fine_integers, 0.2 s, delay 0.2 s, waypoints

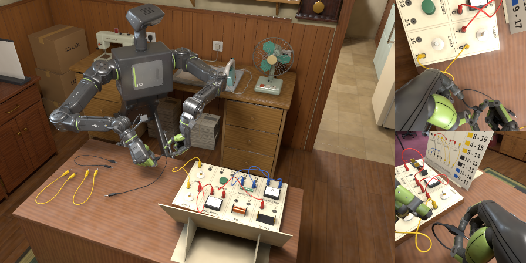R 542 -127 900, 2 58 -81, 97 -19 -12, 1, tips 19 34 106, 20 56 107, 6 45 63, -10 43 56, -22 42 51. L 554 -65 955, -19 -81 -55, -27 -49 82, 12, tips 15 -28 125, 15 -66 126, 6 -44 75, -10 -41 65, -22 -39 60. Base. Camera 1580 -431 1827, -73 36 -58, 43 90 1
54175,-12695,90047,-20465,-16237,-5421,128,1900,3431,10613,2006,5588,10726,626,4529,6272,-1029,4324,5598,-2202,4171,5084,55406,-6504,95452,21148,-4148,-467,1185,1532,-2796,12467,1528,-6592,12552,638,-4370,7455,-1012,-4068,6543,-2164,-3891,5965,0,0,0

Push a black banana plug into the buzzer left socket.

54170,-12690,90056,-20539,-16213,-5441,0,2088,4682,10004,2102,4498,10130,627,4492,6305,-1079,4276,5554,-2160,4169,5080,53196,-9146,93352,21159,-4166,-503,1256,1563,-2726,12478,1512,-6566,12549,632,-4379,7474,-1014,-4073,6485,-2140,-3892,5966,-31,-51,6
